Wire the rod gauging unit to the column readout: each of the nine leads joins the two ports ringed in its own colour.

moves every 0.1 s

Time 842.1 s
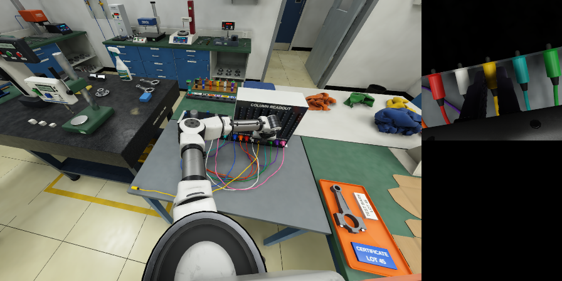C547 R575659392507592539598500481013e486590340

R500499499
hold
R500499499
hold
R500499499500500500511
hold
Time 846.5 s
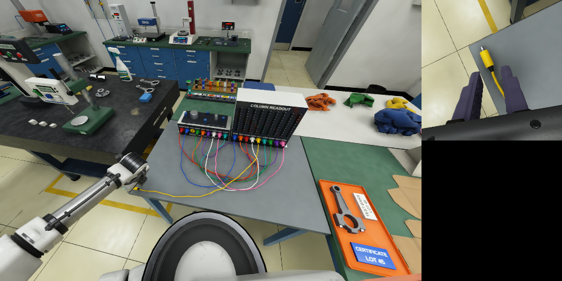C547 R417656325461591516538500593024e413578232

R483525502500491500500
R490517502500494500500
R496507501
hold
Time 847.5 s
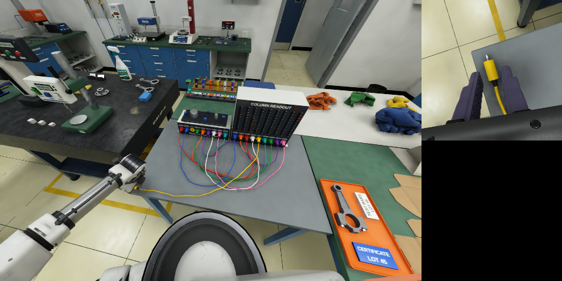C547 R413661326459591512526500596024e412583235

R495519499499493500500
R497517500
R498512500500498500500
R500506500e500501501
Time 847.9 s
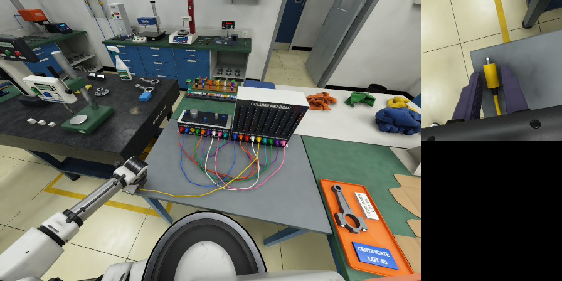C547 R411668326459591508520500598024e412588237

R500502500
hold
R500501500500500500476
hold
hold
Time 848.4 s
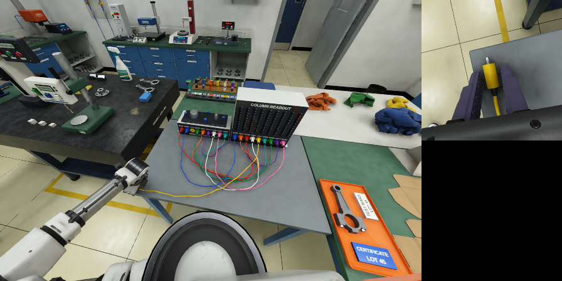C547 R411669326458591508520500598024e412588238

hold
hold
hold
hold
hold
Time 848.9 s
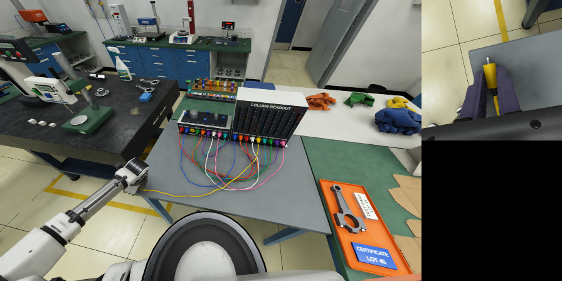C547 R411669326459591509520500598013e412588238

R501491502500503500500
R504480505500507500500
R508466511500512500500e499476500
R512458517500516500500
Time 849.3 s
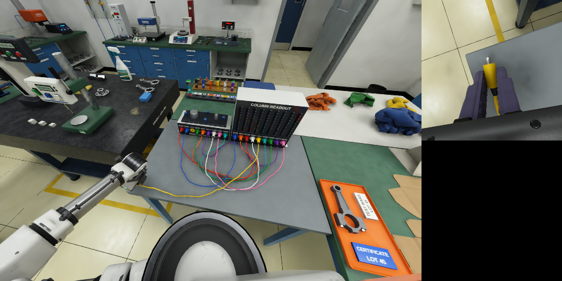C547 R414659329460590514532500595013e412583237

R518463524500519500500
R524474530500519500500
R528487536500519500500e498492529
R531495539500519500500e498498533
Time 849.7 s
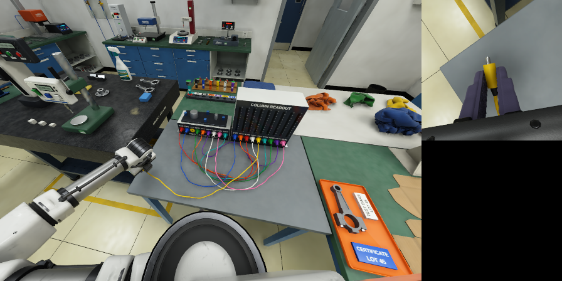C547 R425649343465591524558500582013e411576245

R533499540500520500500e500501537
R534500540500520500500e501502537
R533499540500519500500e502503536
R533499540500519500500e504503537
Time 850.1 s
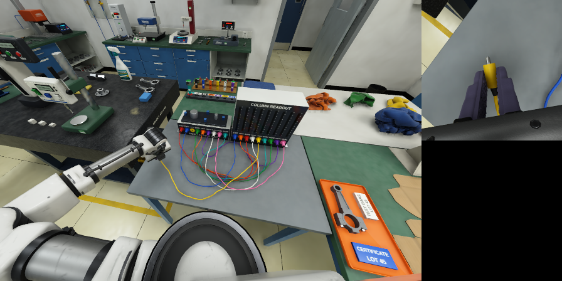C547 R439649360473591533579501562013e412576261

R534500540501519499500e506502536
R534500540501519499500
R534499539500519500500
R534499539500520500500
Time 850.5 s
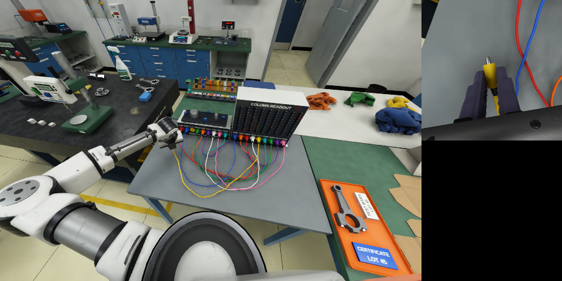C547 R454648377484591539593500537013e415577276

R534500539500520500500e512502535
R533500539501519500500e514500535
R531504538501519500500
R528510536500519500500
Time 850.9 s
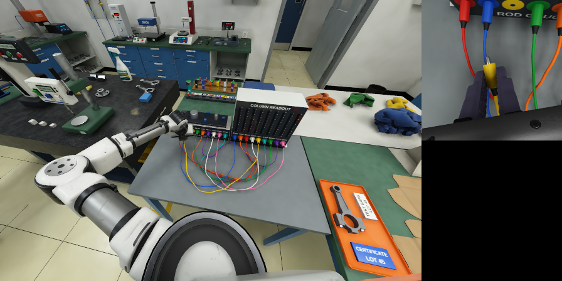C547 R468651393496591542600500508013e421580292

R521517533500517500500
R514521527500514500500
R508520518500510500500
R503514511501506500500
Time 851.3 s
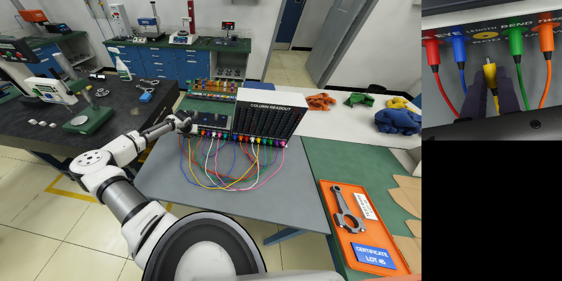C547 R474659404504591542599500490013e427587301

R501507505
hold
hold
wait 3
R499499500
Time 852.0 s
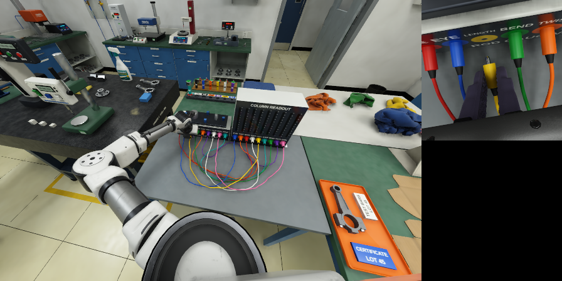C547 R474660404504590542599500489013e427588302

hold
hold
hold
R500499507499505500500
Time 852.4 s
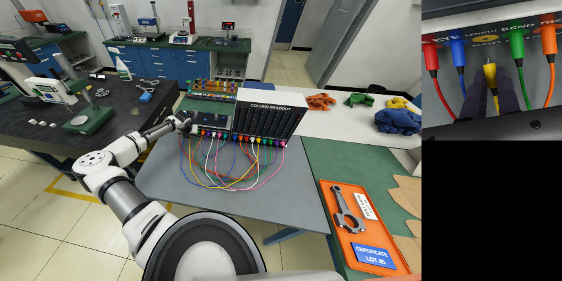C547 R474660405505591542599500488013e427588302

R501498513499509500500e506499509
R502498514e507498510
R502499512500502500500e506499508
R503499514
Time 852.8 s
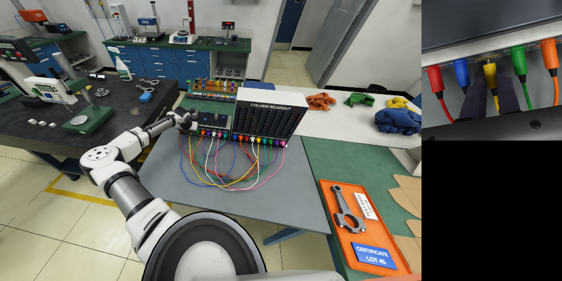C547 R474659410508591540598500481013e430587306

R502500516
R502499514
hold
R500500505
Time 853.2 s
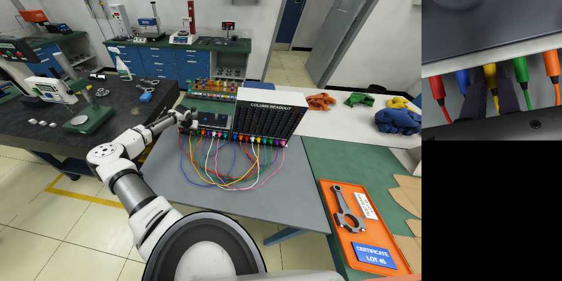C547 R475659412508592539598500480013e432588309

R499500500
R499499499
hold
hold
R500499500501500500510
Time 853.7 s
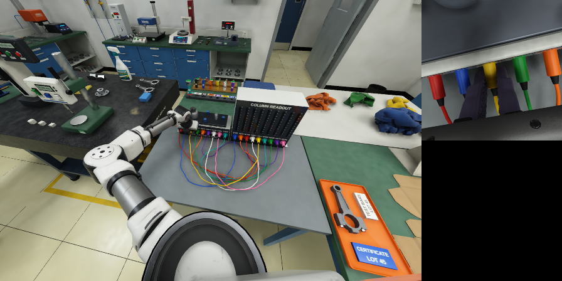C547 R475659412508591541598500480013e431588307

hold
hold
hold
hold
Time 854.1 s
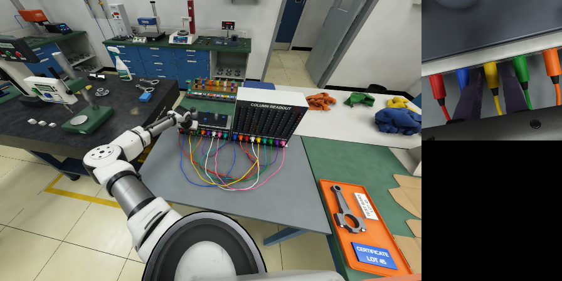C547 R475658412508591541598500480023e431588307

hold
hold
hold
R499494495
R498486490
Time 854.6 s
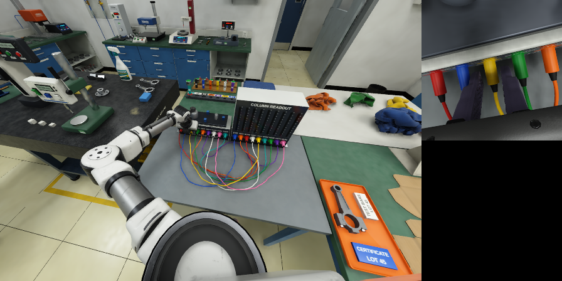C547 R474657410508591541598500481023e430587306

R496476483e488483485
R495469475499500500514e484478480
R494466468e483478474
R493468464500500499528e482480469
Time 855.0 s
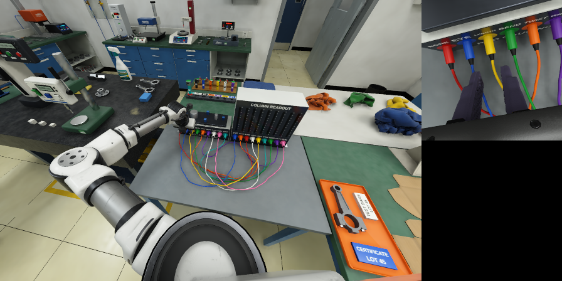C547 R472646401508591541598500481023e424579298

R492472461e483481466
R492475459499500500536e483482462
R492475459e486483463
R492477460500500500521e488485462
